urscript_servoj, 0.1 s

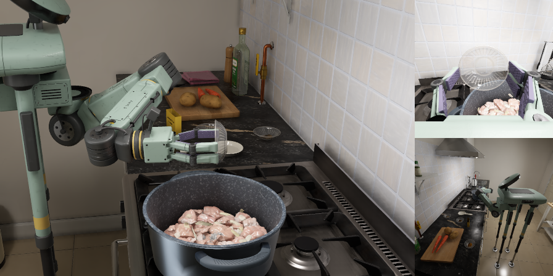R joints 33 124 98 103 147 109 -103, 487 -571 257, 93 -36 7, -36 -93 0, 93. Torso joints 598. Base. Camera 144 -1512 693, 30 87 -39, 95 -32 2
servoj([0.5702, 2.1641, 1.7091, 1.8051, 2.5690, 1.9038, -1.8058])
rq_move(57)
set_torso([0.598])
set_base([0.000, 0.000, 0.0000])

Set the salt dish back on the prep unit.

servoj([0.4012, 2.1349, 1.5278, 1.9518, 2.4709, 1.9460, -1.7705])
rq_move(67)
set_base([0.000, 0.000, -0.0001])
